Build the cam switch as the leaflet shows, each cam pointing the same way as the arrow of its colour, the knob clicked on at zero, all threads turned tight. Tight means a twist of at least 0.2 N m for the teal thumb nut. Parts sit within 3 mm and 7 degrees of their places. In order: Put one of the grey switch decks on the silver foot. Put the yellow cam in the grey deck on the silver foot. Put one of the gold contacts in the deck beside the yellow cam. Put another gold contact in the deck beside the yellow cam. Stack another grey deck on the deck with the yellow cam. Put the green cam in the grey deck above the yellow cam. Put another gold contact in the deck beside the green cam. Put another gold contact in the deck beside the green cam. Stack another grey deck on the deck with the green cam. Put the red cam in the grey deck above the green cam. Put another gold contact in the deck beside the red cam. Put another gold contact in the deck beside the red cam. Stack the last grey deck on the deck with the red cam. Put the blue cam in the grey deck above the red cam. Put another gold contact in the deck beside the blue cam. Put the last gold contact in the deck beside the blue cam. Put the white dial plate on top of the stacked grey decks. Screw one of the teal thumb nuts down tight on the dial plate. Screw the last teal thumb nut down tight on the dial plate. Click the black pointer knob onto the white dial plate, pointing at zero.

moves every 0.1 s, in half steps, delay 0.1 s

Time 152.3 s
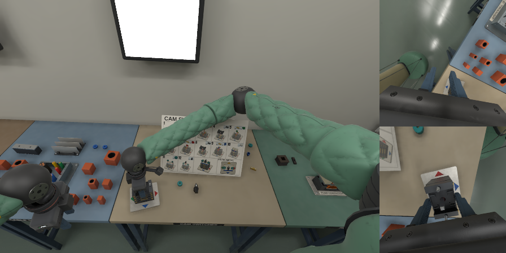C543 R456681338500600500526500403058e564602400 L413648296500600500475500597033e376556180

R502498500500500500500
R504490501
R504478501
R504460501
R502444500
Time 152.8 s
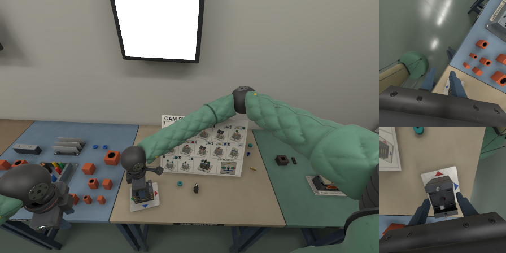C543 R456679338500600500526500403064e564600400 L413648296500600500475500597033e376556180

R508444500
R518460502500498500500
R540484506500492500497
R569500512500486500500
R598508517500482500497
